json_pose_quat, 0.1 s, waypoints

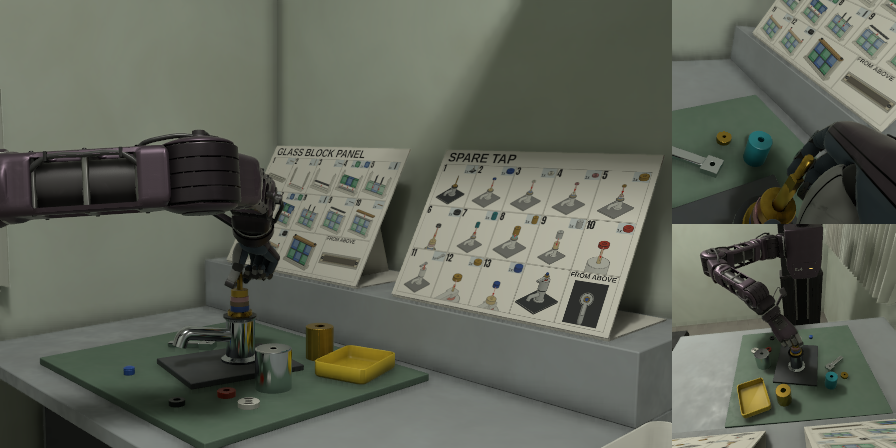R 556 -83 948, -17 30 -94, 88 48 0, 24, tips 13 14 90, 13 64 92, 5 37 62, -8 34 55, -18 33 50. Camera -186 -1143 1202, 67 74 -11, 74 -67 1
{"arm": {"position": [0.556, -0.083, 0.948], "rotation": [0.150, -0.501, -0.848, -0.087], "gripper": 0.024, "thumb": [0.013, 0.014, 0.090], "index": [0.013, 0.064, 0.092], "middle": [0.005, 0.037, 0.062], "ring": [-0.008, 0.034, 0.055], "little": [-0.018, 0.033, 0.050]}}

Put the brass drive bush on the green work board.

{"arm": {"position": [0.556, -0.083, 0.932], "rotation": [0.149, -0.501, -0.848, -0.087], "gripper": 0.016, "thumb": [0.014, 0.019, 0.090], "index": [0.014, 0.059, 0.092]}}
